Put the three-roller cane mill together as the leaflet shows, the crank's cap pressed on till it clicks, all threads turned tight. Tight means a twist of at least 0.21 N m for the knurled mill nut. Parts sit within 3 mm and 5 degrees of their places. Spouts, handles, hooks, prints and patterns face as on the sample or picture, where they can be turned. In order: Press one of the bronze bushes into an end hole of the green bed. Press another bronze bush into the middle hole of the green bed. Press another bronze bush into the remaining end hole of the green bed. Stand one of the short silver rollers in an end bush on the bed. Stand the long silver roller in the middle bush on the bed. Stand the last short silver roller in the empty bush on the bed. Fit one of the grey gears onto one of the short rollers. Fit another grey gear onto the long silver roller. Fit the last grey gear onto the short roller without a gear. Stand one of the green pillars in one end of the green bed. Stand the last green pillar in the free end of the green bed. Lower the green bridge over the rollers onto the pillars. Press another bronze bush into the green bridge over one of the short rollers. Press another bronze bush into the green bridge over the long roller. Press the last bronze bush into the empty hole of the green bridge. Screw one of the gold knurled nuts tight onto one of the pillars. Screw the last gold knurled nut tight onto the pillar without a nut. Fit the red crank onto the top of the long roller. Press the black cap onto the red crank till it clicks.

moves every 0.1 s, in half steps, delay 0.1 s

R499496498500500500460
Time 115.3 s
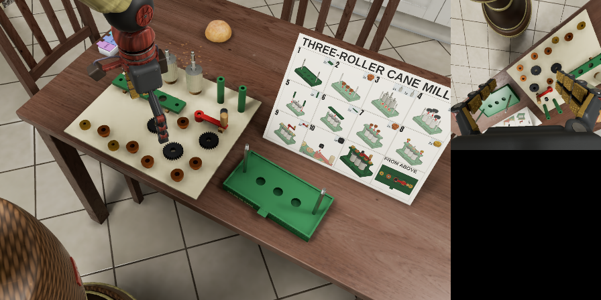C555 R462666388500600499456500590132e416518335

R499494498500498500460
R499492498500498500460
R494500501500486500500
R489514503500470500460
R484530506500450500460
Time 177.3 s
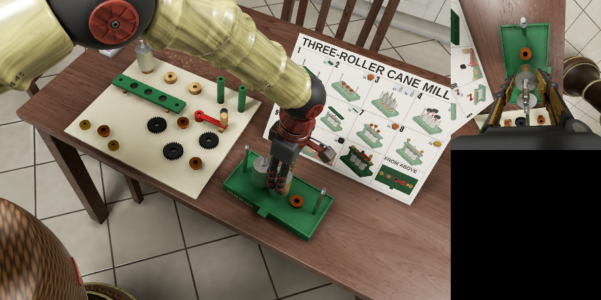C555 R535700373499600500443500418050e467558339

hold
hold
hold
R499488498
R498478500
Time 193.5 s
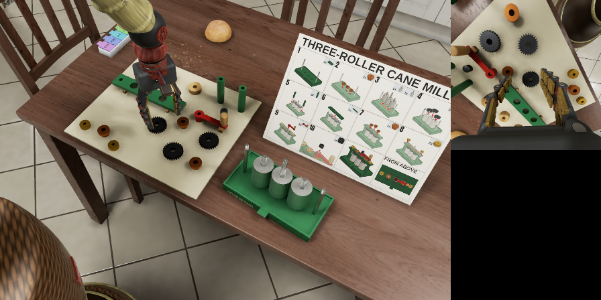C555 R460704423500600499412500453071e428549370

R473518516502504500500
R484516508
R489514503502502500500
R494510501
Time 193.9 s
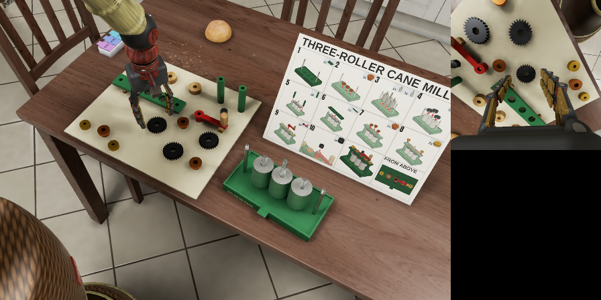C555 R453709427500600499410499456071e425553374

R496504499
hold
hold
hold
R500502498
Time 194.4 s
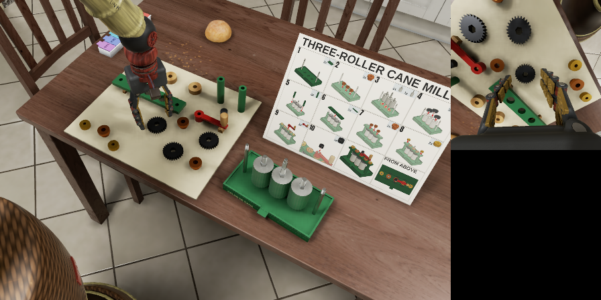C555 R453710427500600500410500457071e425554375

R502510499
R500524498
R500532498500500502473
R499528496
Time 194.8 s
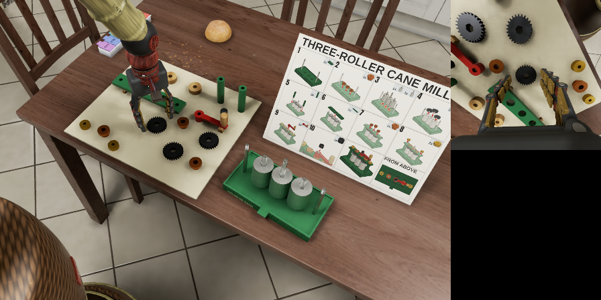C555 R453714427500600500410499457071e426556376

R500514498
hold
hold
Re505498512
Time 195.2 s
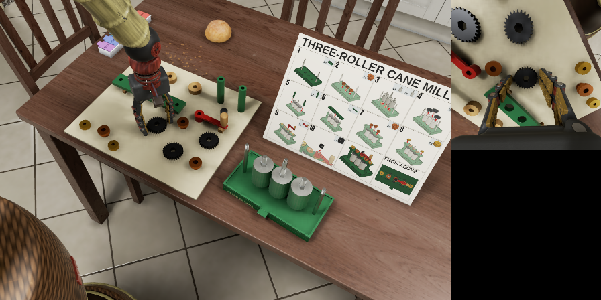C555 R453717427499600499410499457063e427559377

hold
hold
hold
R499490496
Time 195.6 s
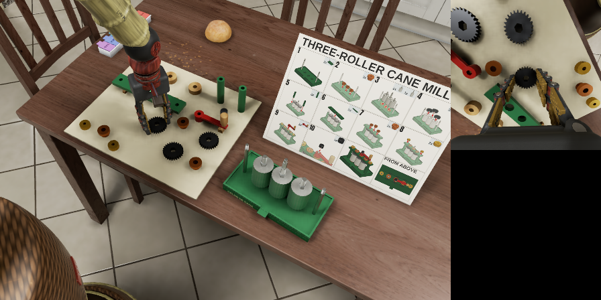C555 R453717427499600499410499457049e427559378

R501480496
R511458490500498500500
R523436483500494500500
R545420468500488500500
